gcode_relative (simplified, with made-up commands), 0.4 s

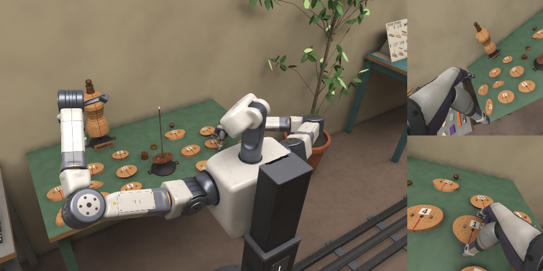R 569 -203 797, 11 41 -90, 98 -20 3, 61, tips 15 -7 125, 15 96 127, 6 43 74, -10 40 66, -21 39 60. L 428 462 1175, 0 0 -100, -100 0 0, 96, tips 15 12 123, 21 -106 124, 4 -106 125, -13 -107 122, -28 -104 102. Base. Camera -626 592 1889, 69 -42 -59, -51 -86 1

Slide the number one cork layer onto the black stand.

T1 G91 G1 X0.0 Y0.0 Z0.0 A0.0 B0.0 C0.0 S54.0
T1 M100 (thumb) -0.4 2.5 0.2
T1 M100 (index) 0.0 -2.6 0.7
T1 M100 (middle) 0.1 0.2 -1.2
T1 M100 (little) -0.6 0.3 -1.2
